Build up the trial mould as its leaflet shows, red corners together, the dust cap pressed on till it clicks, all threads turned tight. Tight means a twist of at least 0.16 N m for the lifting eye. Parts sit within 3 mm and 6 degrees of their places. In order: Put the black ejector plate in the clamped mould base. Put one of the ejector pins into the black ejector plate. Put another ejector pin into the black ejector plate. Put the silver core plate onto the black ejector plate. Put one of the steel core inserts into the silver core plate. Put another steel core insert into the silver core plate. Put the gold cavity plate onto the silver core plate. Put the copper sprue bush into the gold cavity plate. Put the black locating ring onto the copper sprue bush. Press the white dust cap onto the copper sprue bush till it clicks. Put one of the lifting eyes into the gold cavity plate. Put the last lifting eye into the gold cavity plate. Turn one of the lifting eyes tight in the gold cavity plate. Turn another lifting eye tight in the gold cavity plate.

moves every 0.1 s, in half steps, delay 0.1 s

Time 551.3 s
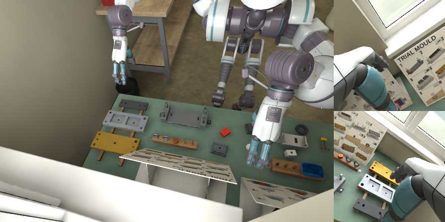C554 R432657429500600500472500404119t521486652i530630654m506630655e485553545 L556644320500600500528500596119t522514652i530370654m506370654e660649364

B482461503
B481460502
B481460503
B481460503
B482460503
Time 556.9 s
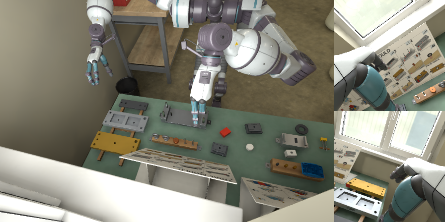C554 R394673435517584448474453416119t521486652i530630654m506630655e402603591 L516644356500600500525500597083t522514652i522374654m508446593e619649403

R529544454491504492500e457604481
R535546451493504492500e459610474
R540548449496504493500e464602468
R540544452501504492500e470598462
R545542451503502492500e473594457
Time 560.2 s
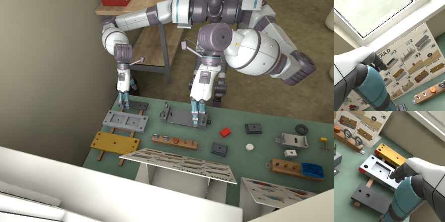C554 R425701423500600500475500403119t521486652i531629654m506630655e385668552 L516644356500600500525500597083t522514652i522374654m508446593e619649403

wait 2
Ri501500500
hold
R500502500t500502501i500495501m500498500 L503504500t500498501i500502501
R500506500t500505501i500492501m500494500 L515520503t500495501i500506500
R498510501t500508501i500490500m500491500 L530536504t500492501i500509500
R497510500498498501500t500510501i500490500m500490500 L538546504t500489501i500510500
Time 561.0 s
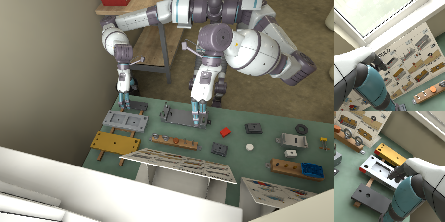C554 R425702423500600500475500403118t521488652i533624655m509628654e385668552 L517645357501600500525500597080t522512652i522378655m508446593e620650404

R497510500t500511501i500490500m500490500 L538546504t500488501i500509500
R498510501i500490500m500489500 L538546504i500510500
R498512501500498500500i500489500m500489500 L538546504t499495499i499510500
R499510498t500502498i500495500m500489500 L536546505t499494499i499511500
R499510498t500505499i500495500m500495500 L538548504t500492499i500511500e547526515
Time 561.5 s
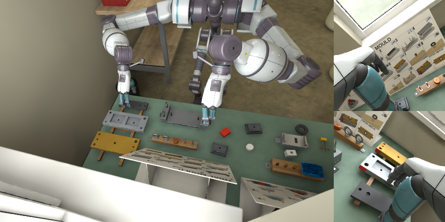C554 R425705423500600499476499403087t522502654i533607655m509611654e385668554 L527657358500600500525500597057t521497654i522394655m508446593e631659406

R500508500t500509500i500496500m500495500 L538546504t500490500i500511500
R498508501t500510500m500496500 L538546504t500490500i501511500
R500508500t500503500m500497500 L536546505t500489500i501511500
R499508498t500510500i500493500m500493499 L536548505t500490500i501511500
R500510500t499500500i501500500m500499500 L538546504t500490500i501511500
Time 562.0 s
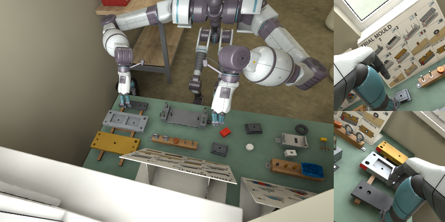C554 R424707423500600499477499403069t522512653i533601655m509602655e385668554 L536669359500600500525500597034t521483653i522411655m508446593e643666410

R500508500t500501500i500501500 L538546504t500490500i500505500
Rt500499500 L536546505t500489500i500505500
R500502500 L538546504t500489500i500503500e547520523
L538546504t500496500i500501500e545518524
L538546504t501494498i502509498m500500499e544518526
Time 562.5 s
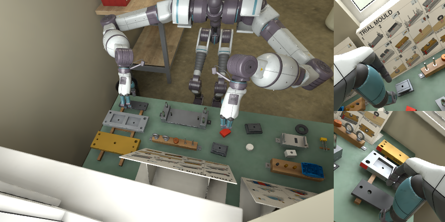C554 R424708423500600499477499403066t521514654i533601655m509601654e385668554 L546681360500600500525500597013t521467653i523422655m508446593e654673415

L536546505501498502500t500499500i500501500m501500500e542520527
L532542504t500496500
L521526503t500498501m500500501
L508510501t500498499i500502499m499500500
Lt501492498i502510497m500500497
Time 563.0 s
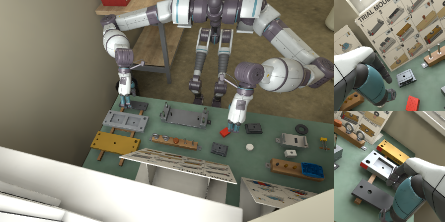C554 R425708423500600499477499403066t521514654i533601655m509601654e385668554 L554691361500600500524500597006t521462653i524424655m509446593e663677421

Lt500499500i500499500m500500499
R500504500 Lm500500501
R502516499497502500500
R502530499497504500500
R500538500
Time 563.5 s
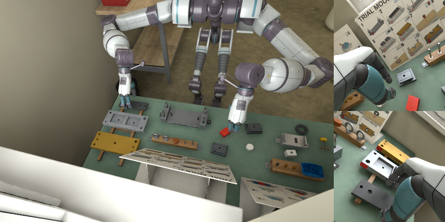C554 R424709423500600499476499403066t521514654i533601655m509601654e385668555 L555691361500600500524500597004t522460653i524424655m508446593e664677421

R500534500t500502500i500498500m500498500
R500526500t500503500i500499500m500499500
R500514500t500508500i500497500m500497500
R500506500t500501500i500499500m500499500
R500502500t500504500i500497500m500497500
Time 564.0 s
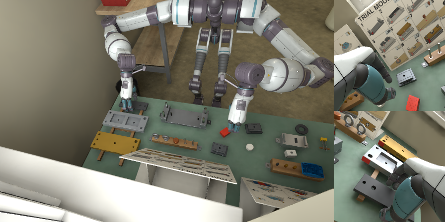C554 R425717423500600498475498403061t522518654i533599655m509599654e386670555 L555691361500600500524500597004t522460653i524424655m508446593e664677421

Rt500498500i500501500m501500500
Rt500501500i500498500m500498500
Rt500504500i500495500m500495500
hold
Rt500505500i500495500m500495500
Rt500504500i500499500m501500500
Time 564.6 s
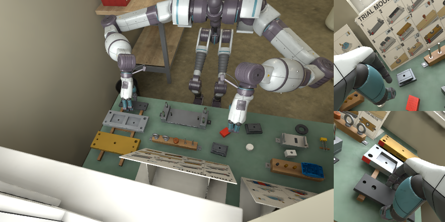C554 R425717423500600498475498403051t522522654i533594655m509594655e386670555 L555691361500600500524500597004t522460653i524424655m508446593e664677421

Rt500500499m500499500
Rt500510498i500495499m500495499
Rt501519496i499489498m499490497
Rt502525494i499486497m499487496
hold
Rt502525495m500487497
Ri499487498
hold
R500498500m499487496
R500492500
R504480499
R516452494500500500500
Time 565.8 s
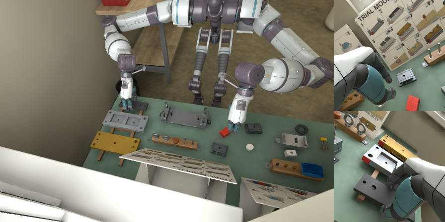C554 R425717423500600498475498403046t522526653i534592655m509592654e386670555 L555691361500600500524500597004t522460653i524424655m508446593e664677421

R533426490
R555408484
R573412477e507528417
R586424471e513534399 L500500500
R593442470e522536385
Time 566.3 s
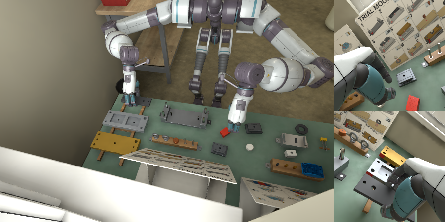C554 R434701419500600498475498403046t522525653i534592655m509592654e386674545 L554691361500600500524500597004t522460653i524424655m508446593e664677421

R600460469e528540383
R603472466e535538382
R607484465e542534381
R607492465e548530384
R609496467e553530388
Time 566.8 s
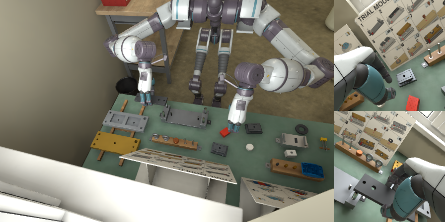C554 R459693411500600498475498403046t522525653i534592655m509592654e394683516 L554691361500600500524500597004t522460653i524424655m508446593e663677421

R607494465e557522389
R607494465e563516392
R606494466e565512398
R599498470e563512411
R586506473e553512430
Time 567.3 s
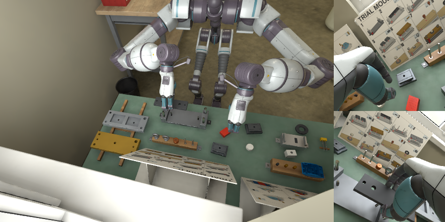C554 R486693402500600499475499403046t522525653i534592655m509592654e408689488 L554691361500600500524500597004t522460653i524424655m508446593e663677421

R560524480e538518459
R538542488e522524486
R516560497e506532510
R503558500e498530523
R498540501e496520520
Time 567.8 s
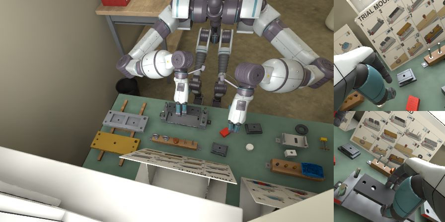C554 R500702397499600499475498403046t522525653i534592655m509592654e418694479 L554691361500600500524500597004t522460653i524424655m508446593e663677421

R498516501e498508510
Re498502501
hold
hold
hold
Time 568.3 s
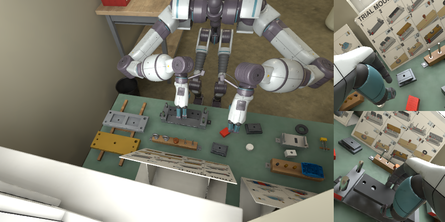C554 R500708397500600498475498403046t522525653i534592655m509592654e417698482 L554691361500600500524500597004t522460653i524424655m508446593e663677421

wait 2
R502502499
R503508497
R503512497
R502510499
R501512502
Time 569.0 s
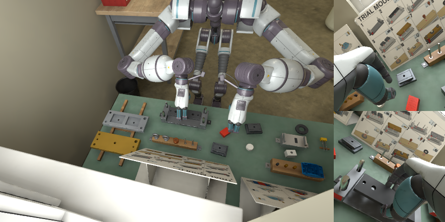C554 R500710396500600498475498403046t522525653i534592655m509592654e417699482 L554691361500600500524500597004t522460653i524424655m508446593e663677421

R501516502
R501518502
R500518500499500498500
R498512501
R500508503
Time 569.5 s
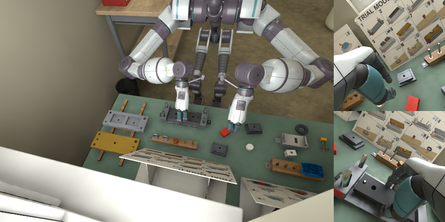C554 R501715396500600498475498403046t522525653i534592655m509592654e417701484 L554691361500600500524500597004t522460653i524424655m508446593e663677421

hold
hold
hold
R500502500t501513498i499493499m500494499
R500502500500500500500t501500500i500500501m500499500
Rt500499500i500501500m500501500
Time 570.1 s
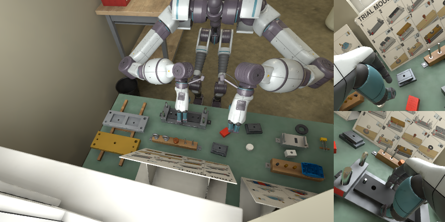C554 R500717396500600498475498403046t522525653i534592655m509592654e417702485 L554691361500600500524500597004t522460653i524424655m508446593e663677421

hold
R501502502t500499500i500500499m500500499
Rt500499500i500501500m500501500
Rt500494500i500505500m500505500
Rt500490500i500508500m500508500
Rt500490500i500506500m500506500
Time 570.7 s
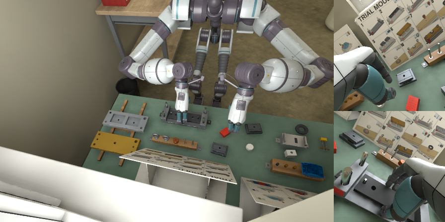C554 R501717396501600498475499403052t522523653i534596655m509596655e417702485 L554691361500600500524500597004t522460653i524424655m508446593e663677421

Rt500492500i500501500m500501500
Rt500497500i500498500m500498500
Rt500502500
Rm500498500
Rt500503500
hold
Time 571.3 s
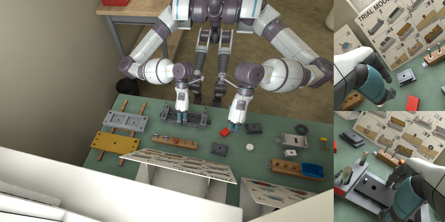C554 R501717396500600498475498403064t522515653i534599655m509599655e417702485 L554691361500600500524500597004t522460653i524424655m508446593e663677421

hold
Rt500502500 L479502494
L441504487496500501500
R499492498 L411506482
R499476498e496482490 L399506482494500500500e416502461
R493456498t500497500i500503500m500504500 L401504480493500501500e417498466
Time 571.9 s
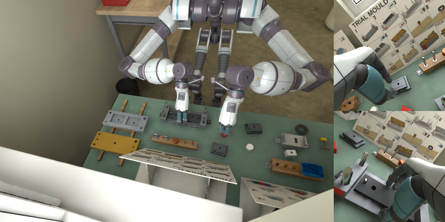C554 R500716396500600498475498403062t522517653i534599655m509599655e417702485 L542692359499600499524501597005t522460653i524424655m508446593e655679417

R482438500t500493500i500507500m500508500 L402502482e416500470
R462428499t500490500i500510500m500511500 L402504482494502502500e414506474
R442426497t500489500i500511500m500511500 L399506482494502502500e412502475
R425430493503500500500t500488500i500511500m500511500 L412510481494500502500e426502482
R417440493t500488500i500511500m500511500 L434514485
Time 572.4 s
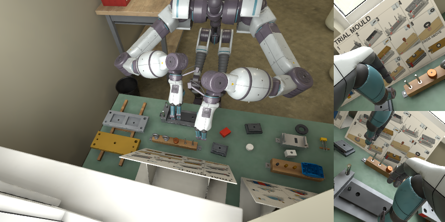C554 R492700396500600498475498403085t522505653i534611655m509611655e413694484 L517693354499600495525506597005t522460653i524424655m508446593e632679409

R410456494t500489500i500510500m500510500 L464516492496500501500
R404476493 L485514497
R397488491 L496508501
R394494491e459482565
R393496492e462478563 L502502499
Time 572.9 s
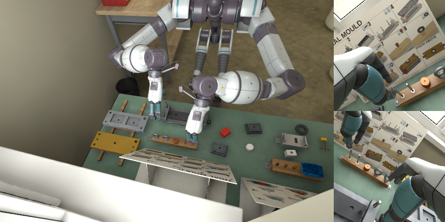C554 R468692394500600499475499403110t522492653i534623655m509623655e403687495 L510696352498600492525508597005t522460653i524424655m508446593e624680408

R394494491e466478559
R394494491
R394494491
R415496494
R456500498
